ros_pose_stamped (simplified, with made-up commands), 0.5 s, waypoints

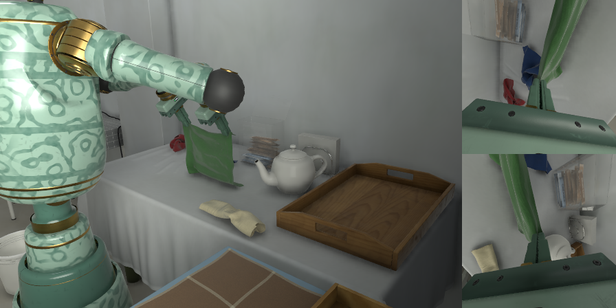R 475 -244 198, 50 0 -87, 87 -1 50, 1. L 475 -50 201, 51 -1 -86, -86 0 -51, 2. Base. Camera -338 -1048 495, 68 66 -31, 68 -73 -5
right_pose: {position: {x: 0.4748, y: -0.2439, z: 0.1981}, orientation: {x: 0.686, y: 0.681, z: 0.184, w: 0.181}}
right_gripper: {position: 0.0012}
left_pose: {position: {x: 0.4752, y: -0.0505, z: 0.2011}, orientation: {x: -0.681, y: 0.683, z: -0.187, w: 0.184}}
left_gripper: {position: 0.0018}
base: {forward: 0.0000, left: 0.0000, turn_left: 0.000}

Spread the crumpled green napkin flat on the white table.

right_pose: {position: {x: 0.4288, y: -0.2433, z: 0.1520}, orientation: {x: 0.688, y: 0.681, z: 0.179, w: 0.177}}
right_gripper: {position: 0.0000}
left_pose: {position: {x: 0.4293, y: -0.0495, z: 0.1549}, orientation: {x: -0.685, y: 0.686, z: -0.176, w: 0.174}}
left_gripper: {position: 0.0000}
base: {forward: 0.0000, left: 0.0001, turn_left: 0.000}
